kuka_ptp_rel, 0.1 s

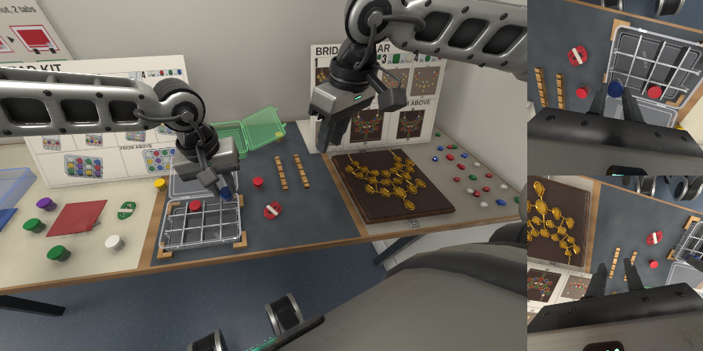R joints 107 71 -95 123 -79 96 -139, 351 -280 172, 0 0 -100, -20 98 0, 31. L joints 102 9 -109 94 -75 64 -115, 392 -54 79, -5 -16 -99, 26 95 -16, 27. Torso joints 309. Base. Head -23 49. Camera 112 -31 430, 61 -26 -75, -39 -92 0

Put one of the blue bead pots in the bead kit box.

L: PTP_REL {A1 -0.44, A2 -0.35, A3 -0.58, A4 -0.21, A5 -0.67, A6 -0.29, A7 0.23}
L: GRIP(21.8)
